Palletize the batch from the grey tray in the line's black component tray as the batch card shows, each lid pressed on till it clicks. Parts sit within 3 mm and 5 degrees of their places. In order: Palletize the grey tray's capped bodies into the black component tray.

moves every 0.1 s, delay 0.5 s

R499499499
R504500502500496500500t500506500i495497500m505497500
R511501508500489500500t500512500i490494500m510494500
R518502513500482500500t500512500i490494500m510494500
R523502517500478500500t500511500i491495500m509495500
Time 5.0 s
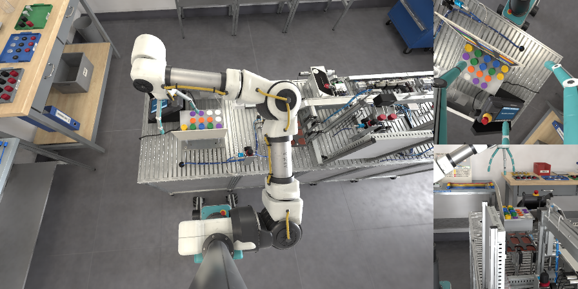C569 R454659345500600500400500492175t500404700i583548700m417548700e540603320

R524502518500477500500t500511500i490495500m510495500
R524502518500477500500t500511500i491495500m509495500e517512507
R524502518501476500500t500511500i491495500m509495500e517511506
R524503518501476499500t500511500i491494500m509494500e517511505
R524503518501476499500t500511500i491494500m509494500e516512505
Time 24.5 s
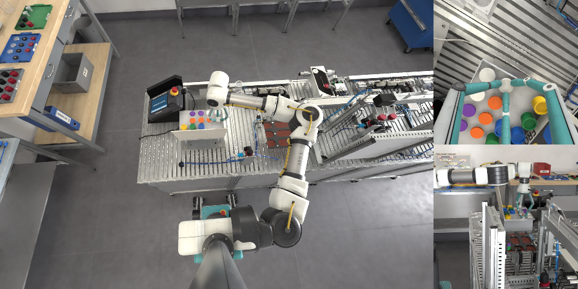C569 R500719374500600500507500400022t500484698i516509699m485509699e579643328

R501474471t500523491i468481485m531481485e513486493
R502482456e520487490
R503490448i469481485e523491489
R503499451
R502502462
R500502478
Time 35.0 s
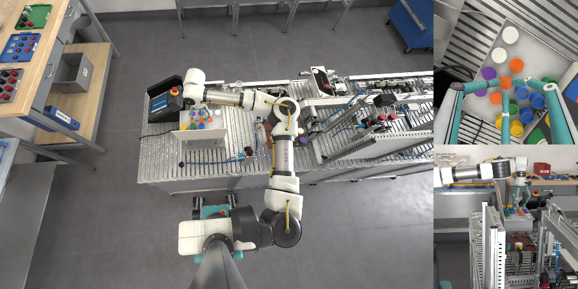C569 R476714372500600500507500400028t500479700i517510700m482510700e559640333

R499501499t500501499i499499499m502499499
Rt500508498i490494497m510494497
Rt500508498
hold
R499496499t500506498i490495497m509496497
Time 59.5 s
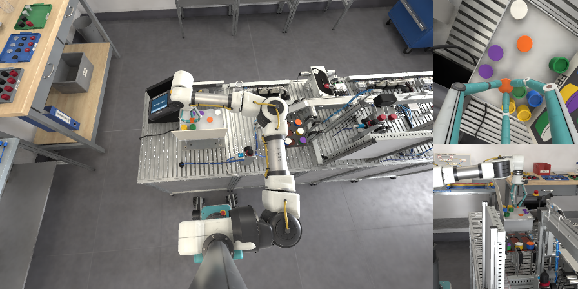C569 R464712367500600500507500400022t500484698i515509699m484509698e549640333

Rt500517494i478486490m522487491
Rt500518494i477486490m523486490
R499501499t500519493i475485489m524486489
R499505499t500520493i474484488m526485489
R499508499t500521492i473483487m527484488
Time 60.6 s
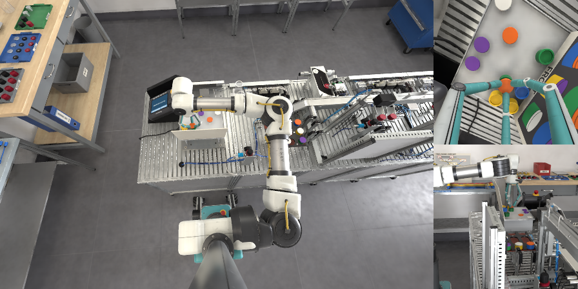C569 R464713360500600500507500400022t500484698i515509699m485510699e552639333

Rt500528488i464478481m536479482
R500508500t500529487i463478480m537478481
R500501499t500530487i462477479m538478480
R500492499t500531487i461477479m539477480
R500484499
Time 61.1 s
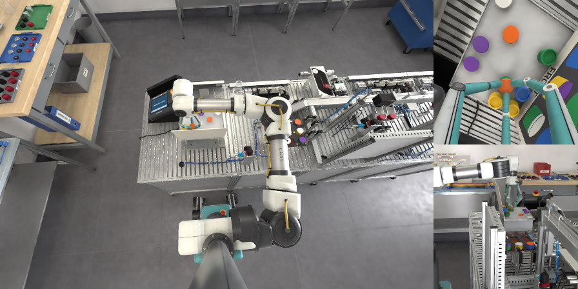C569 R464715361500600500507500400022t500484698i515510699m485510698e552641334

R499477499
R499475498e499486498
R499480498e500488498
R499488499
hold
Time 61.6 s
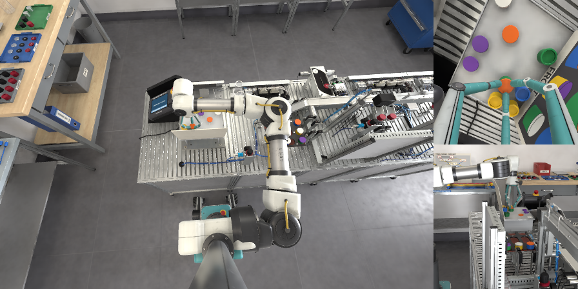C569 R464715361500600499507499400022t500484698i515509699m484509699e552641334

hold
hold
R510499498
R524498497
R542497496
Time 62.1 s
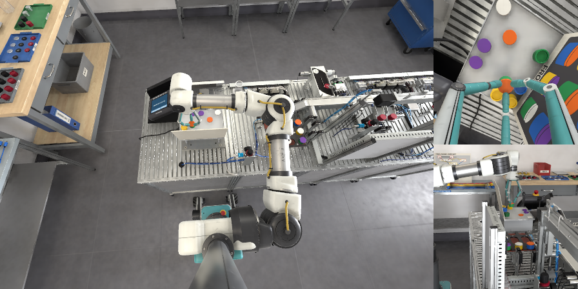C569 R464706360500600500507500400022t500484698i514510699m484509699e552635332

R555497495e553500492
R564497494e561499487
R567497494e563500483
R567497494e562504480
R566497494e559504477
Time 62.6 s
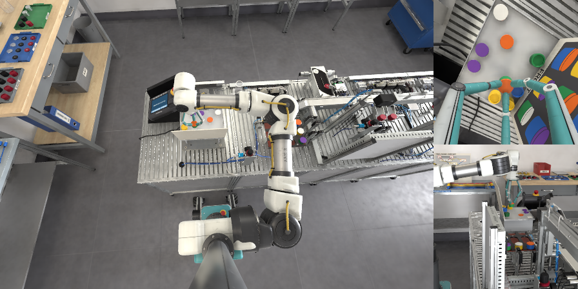C569 R470706360500600500507500400022t500484698i514510699m484509699e556635332

R566497495e556503474
R566496494
R567497494
R566497494
R566498494
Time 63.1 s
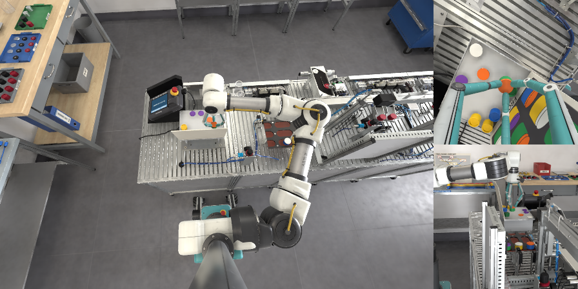C569 R497705358499600501507501400022t500484698i514510699m484509699e581635326

R566498494e547509460
R567499494e543506458
R567499494
R567498493
R566499493
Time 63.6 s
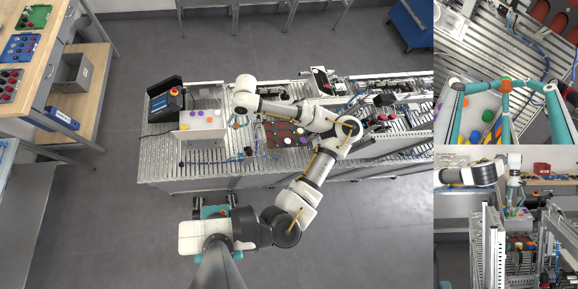C569 R527704356499600500507500400022t500484698i514510699m484509699e605638313

R566499493
R566499493
R566500493
R563503494
R549509495
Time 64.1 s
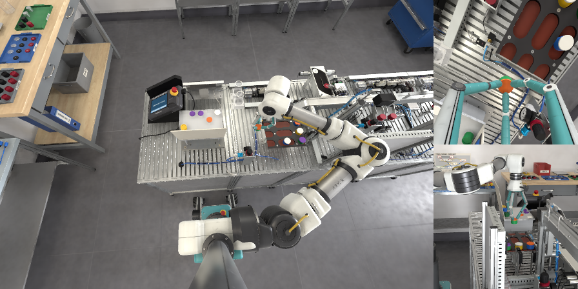C569 R556704354499600500507500400022t500484698i514510699m484509699e623641295

R533515496
R516516498
R506513499
R501510499
R499508499
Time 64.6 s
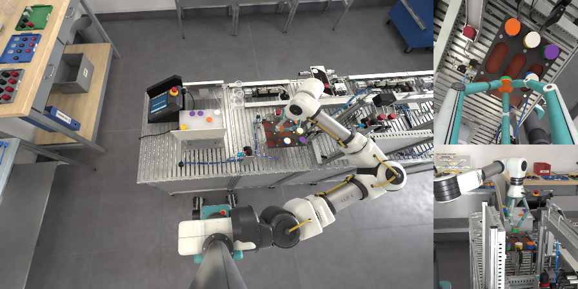C569 R585705352499600500507500400022t500484698i514510699m484509699e634646277

R498507499
R498505499
hold
R499500499
hold
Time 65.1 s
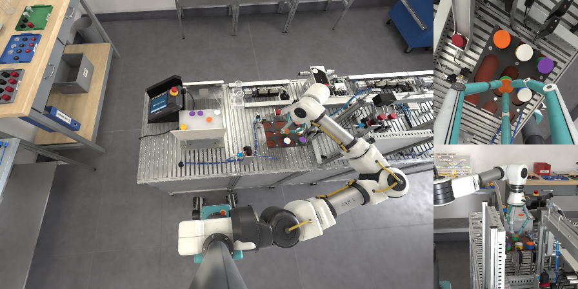C569 R591712351500600500507500400022t500484698i514510699m484509699e636649272

hold
Rt500528488i465478481m537479481
Rt500515495i479486491m522487491
R499498499t500501501i497496499m505497499
Rt500495502i503500501m498501501
R496493500t500495502i504501501e500496501
R491486500t500495501i504502501m497502501e499493503
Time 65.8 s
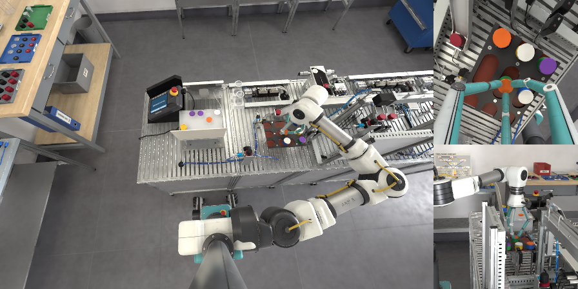C569 R591714351500600500507500400022t500484698i514510699m484509699e636650272

R478482504t500498500i502501500m499501500
R461486508t500501500
R445491512t500501500i499500500
R437496514
R434498514
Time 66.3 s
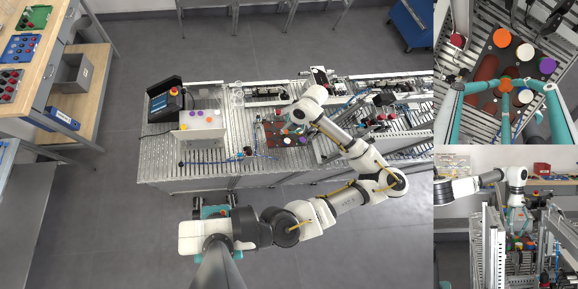C569 R591713351500600500507500400027t500480700i517510699m483510700e636649272

R435499514e472491543
R435498515
R435498515
R435499514
R434499514e460495540
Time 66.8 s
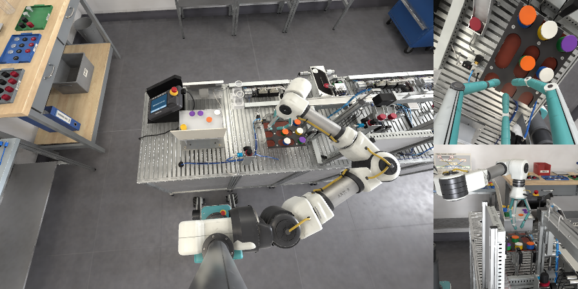C569 R572709356500600500507500400028t500479700i518510700m482510700e631645284

R434498515e457493538
R434498515e456494535
R435499514e453495533
R435499514
R435499514
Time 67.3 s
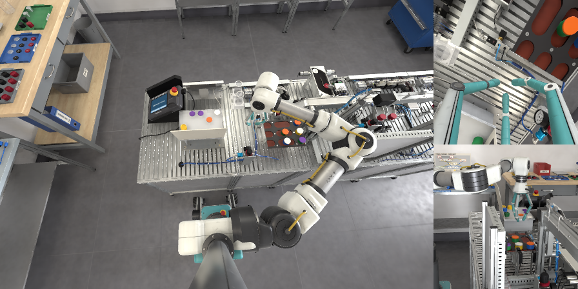C569 R544709363501600500507499400028t500479700i517510700m482510700e616642304

R435499514
R435499514
R435499514e442498520
R435498515
R435498515
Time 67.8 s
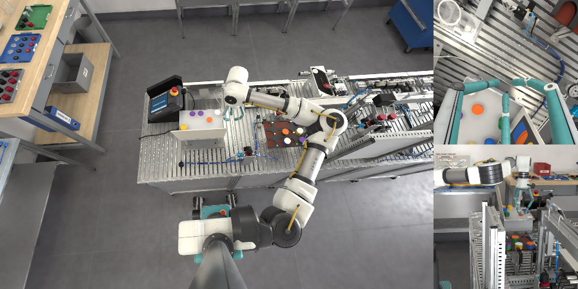C569 R515709370500600499507499400028t500479700i517510700m482510700e595639320

R436500514
R437504513
R445509512e443507503
R459514508e457509501
R476514505e475508500
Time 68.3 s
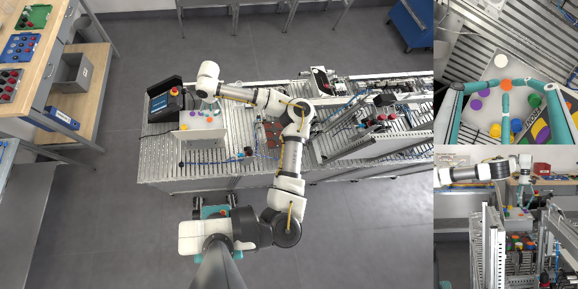C569 R487708376500600499507499400028t500479700i517510700m482510700e569638330

R490509501
hold
hold
hold
R499499499
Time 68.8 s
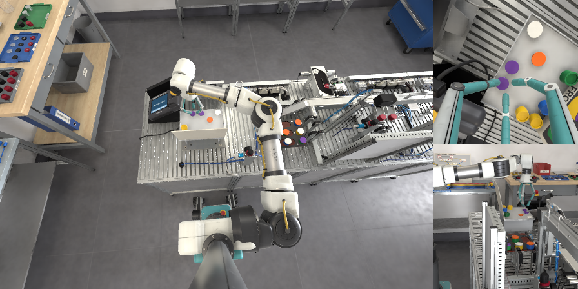C569 R465712382501600499507499400028t500479700i517510700m482510700e544640333

R499502499
R499509499
R498513499
R499514499
R499510499
hold
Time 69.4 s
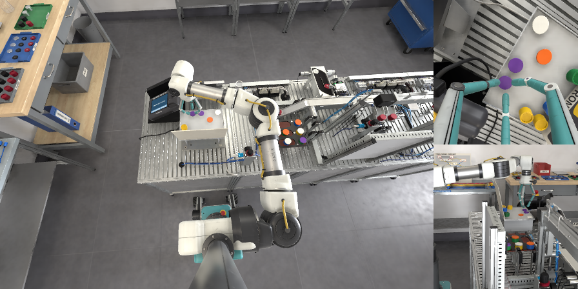C569 R463714382500600500507500400028t500479700i517510700m482510700e542642333

hold
hold
Rt500501500i499499500m501500500
R499501499t500508498i491494497m509495497
hold
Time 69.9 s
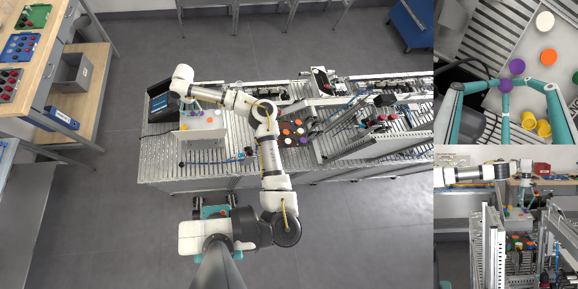C569 R463719382500600500507500400028t500479700i517510700m482510699e541644333

Rt500507498i491495497m509495497
R499496499t500506498i491495497m509495497
R499486499t500507498i489494497m510494497
R495478490t500508497i488493496m512493496
R489473475t500509497i487492495m513492496e501484498
R481478458t500510497i486491495m514491495e501485498
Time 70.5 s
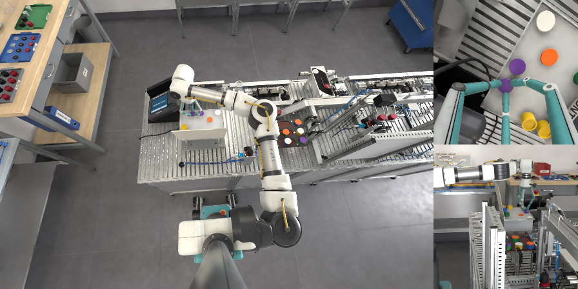C569 R463719383500600500507500400022t500483699i515509699m485509698e541645334

R476486448t500512496i484491494m516491494e499487498
R475496447t500513496i483490493m517490493
R479501455t500514495i481489492m518489492
R486503469t500515495i480488492m520488492
R493502484t500516494i479487491m521487491
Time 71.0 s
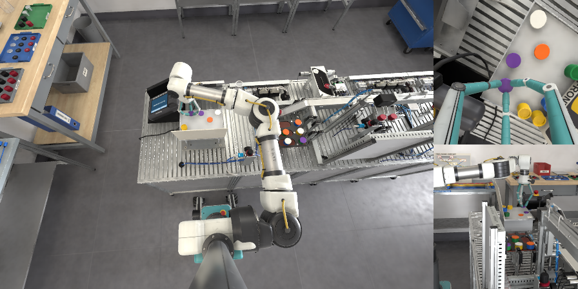C569 R461712378500600500507500400022t500483698i515509699m485509699e541642333

Rt500517494i477486490m523487490
R499499498t500518494i476486490m524486490
Rt500519493i475485489m525485489
Rt500520493i473484488m526484488
R499501499t500521492i472483487m528483487
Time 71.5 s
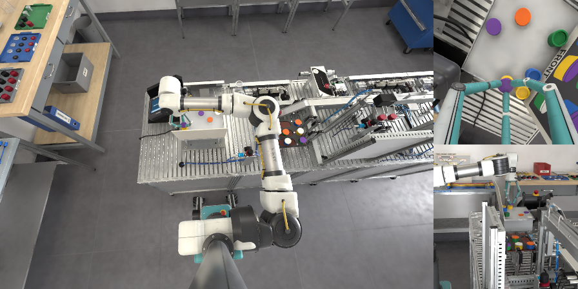C569 R452711360500600501507501400022t500484698i515509699m485509699e541638333

R499505499t500522491i471483486m529483486
R499507499t500523491i470482485m530482485
R500508499t500524491i468481485m532481485
R500508499t500525490i467480483m533480483
R500510499t500526490i466480483m534479483
R499511499t500527489i464479481m535479482
R499512499t500528489i463478481m536478481
